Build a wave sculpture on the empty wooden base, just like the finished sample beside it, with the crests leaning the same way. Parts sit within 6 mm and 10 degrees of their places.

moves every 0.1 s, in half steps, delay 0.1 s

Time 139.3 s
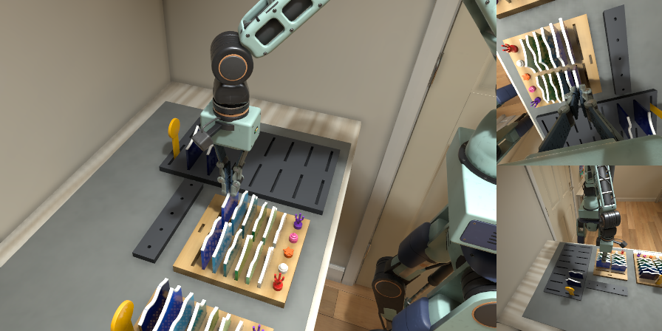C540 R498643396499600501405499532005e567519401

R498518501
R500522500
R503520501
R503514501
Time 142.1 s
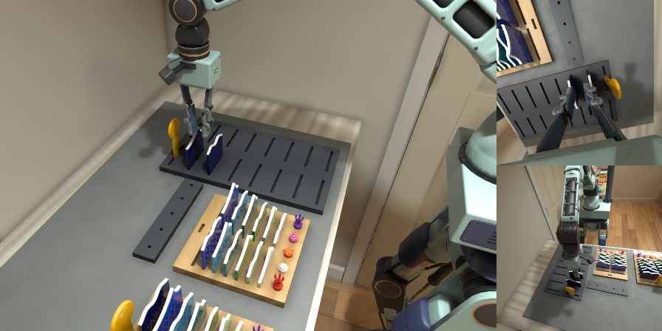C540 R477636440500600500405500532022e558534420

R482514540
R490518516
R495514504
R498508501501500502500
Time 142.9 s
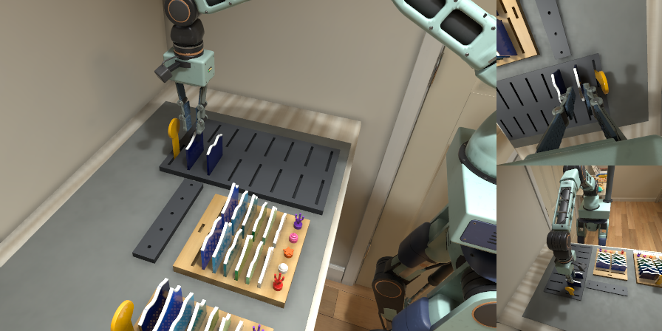C540 R474640447499600501405499532022e554542424

R500528500
R500532500
R500526500
hold
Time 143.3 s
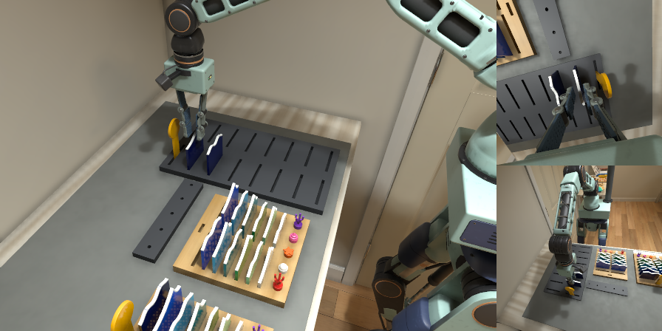C540 R474645447499600501405499532022e553544424

R500504500
hold
R500500500500500500478
hold
hold
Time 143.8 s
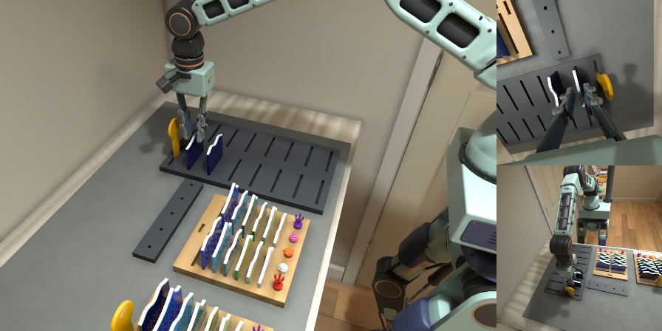C540 R474646447499600501405499532021e553545424

hold
hold
hold
hold
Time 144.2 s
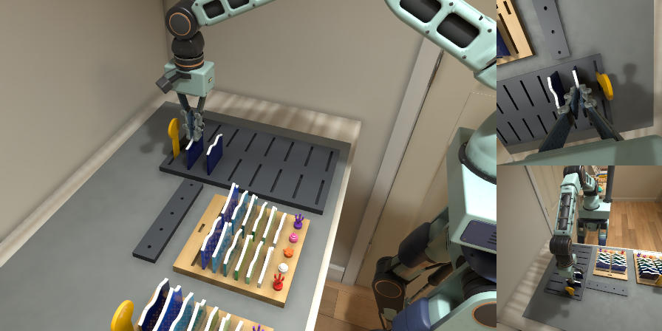C540 R474646447499600501405499532005e553545424

hold
R500486500
R500468500
R500440500
R500420500
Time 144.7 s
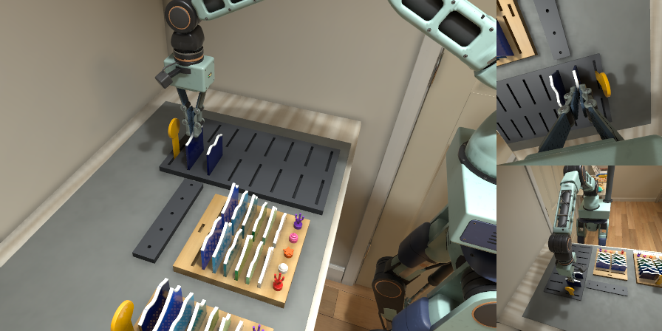C540 R474642447499600501405499532005e554544424

R499418498
R500430494
R504446480
R506456462e515472487
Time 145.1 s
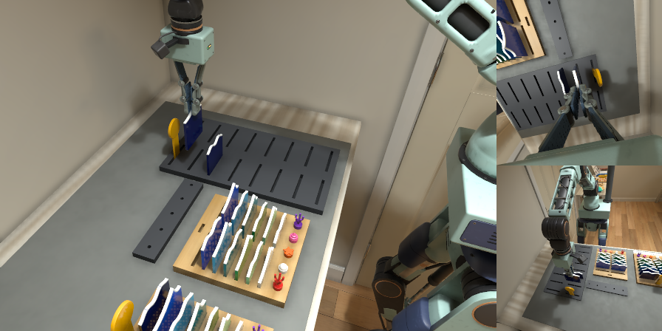C540 R474625446499600501405499532005e557537422

R509472438
R512486420
R515498405
R517506393
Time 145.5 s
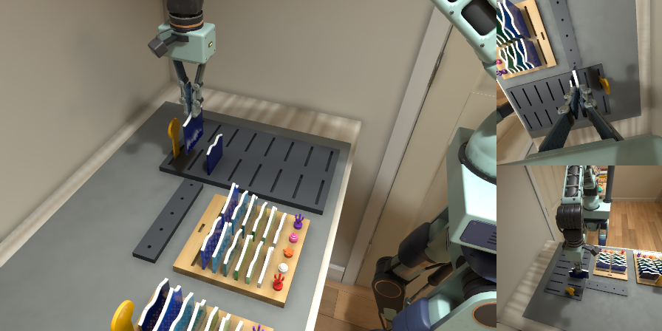C540 R476620431499600501405499532005e560530417

R519512391
R517514391
R517514391
R517514393
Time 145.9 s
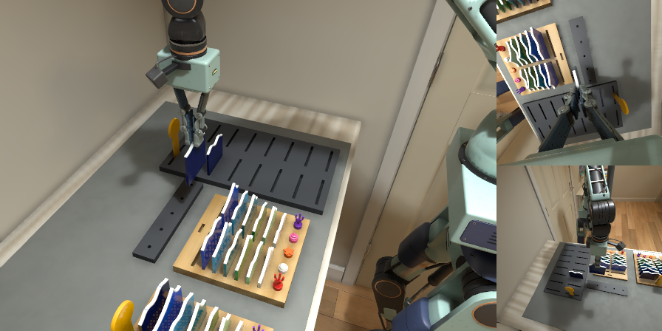C540 R479623407499600501405499532005e562524406

R518518395
R517522398e499498465
R515530411
R512540422
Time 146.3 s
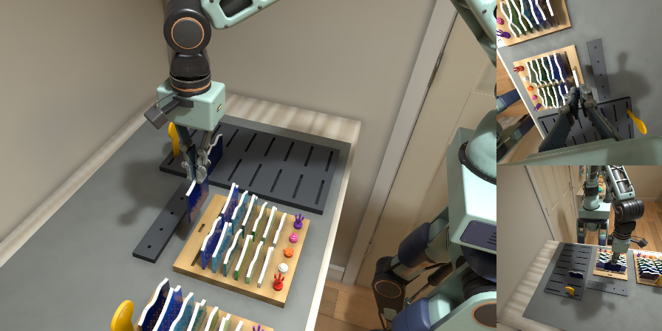C540 R483627385499600501405499532005e563522397

R509548444
R506550466
R504542486
R501528496
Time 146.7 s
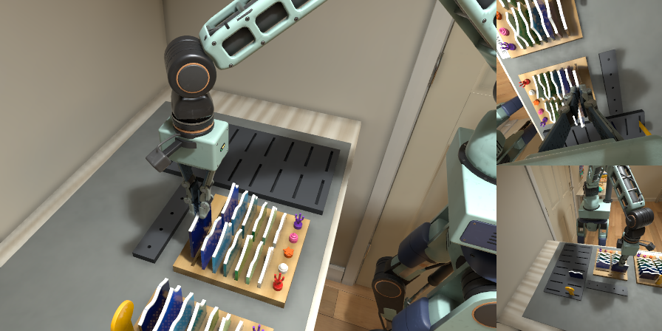C540 R484637374500600501405499532005e560525391

R499514498
hold
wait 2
R500502500
R499506503
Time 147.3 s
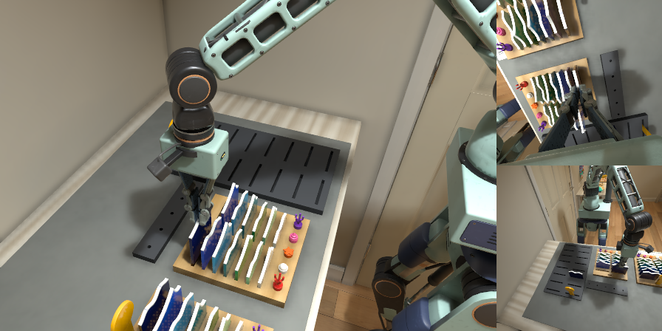C540 R484640374499600500405499532005e559527391

R499510503
R498512501
R500516500
R502520499
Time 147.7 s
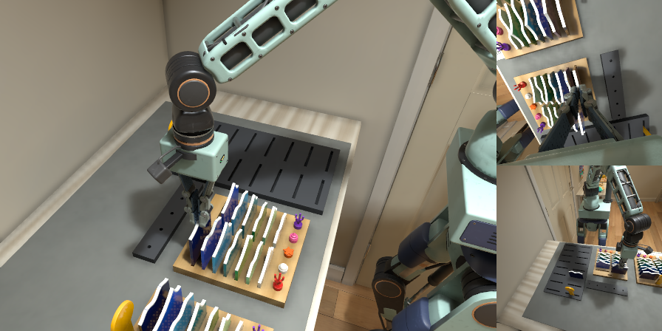C540 R484642374499600500405499532005e558528391

R502514499
hold
hold
R500502500500500500510
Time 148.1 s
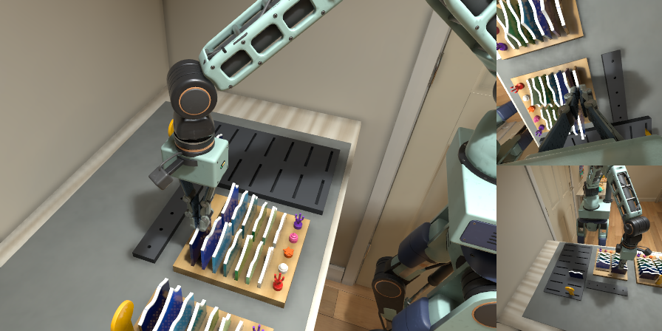C540 R484645374499600500405499532005e557529391

R500502500500500500503
R500500500500500500506
hold
hold
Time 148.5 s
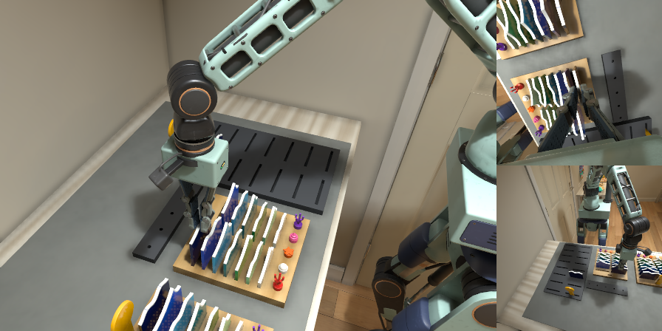C540 R484645374499600500405499532013e557529391

hold
R500494500
R500480500
R499464504
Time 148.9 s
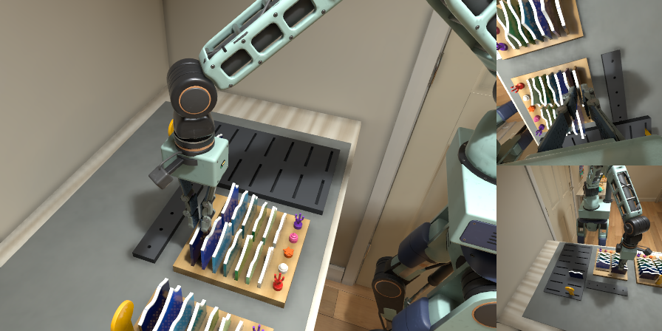C540 R484644374499600500405499532013e557528391

R499450511
R499448523
R498454539
R499468559499500498509
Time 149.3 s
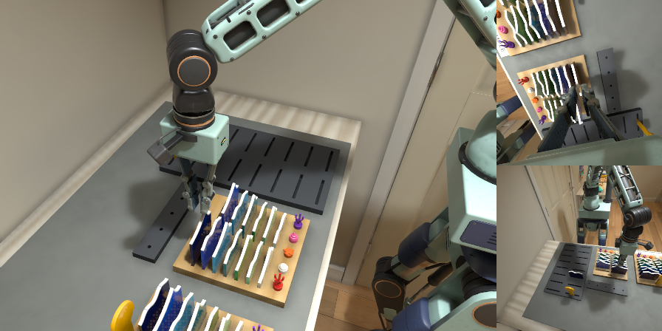C540 R484634378499600500405499532013e561524392

R499478578e509490541
R501488592e509494547
R501496599e507498546
R499500604e504502545
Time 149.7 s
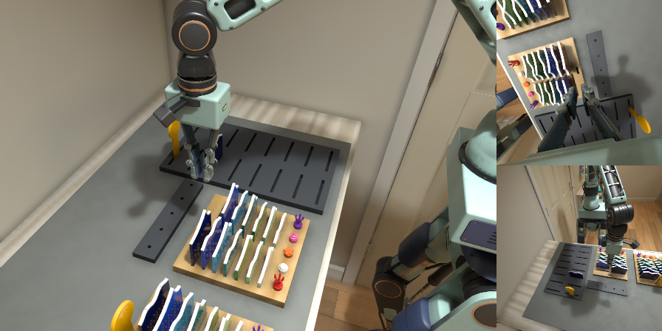C540 R484629395499600500405499532013e563522400

R499502606e502506546
R500506608
R500508601
R499516591
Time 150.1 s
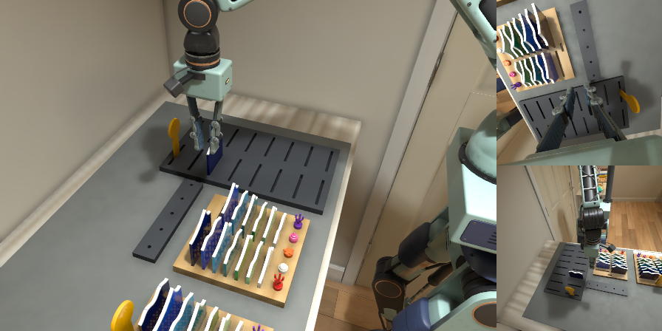C540 R484630419500600500405500532022e564523410

R500526576
R499536559
R501544540
R501542523
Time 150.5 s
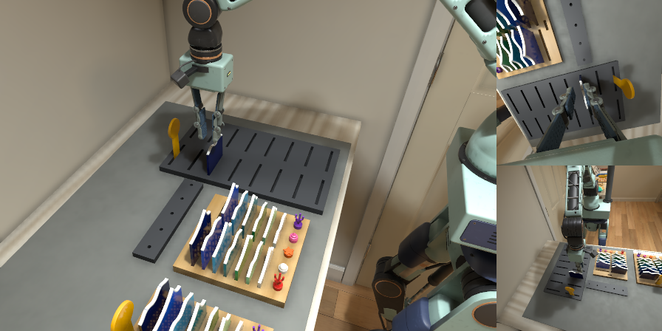C540 R484636434500600500405500532022e562528418

R501532510
R501518502
hold
hold
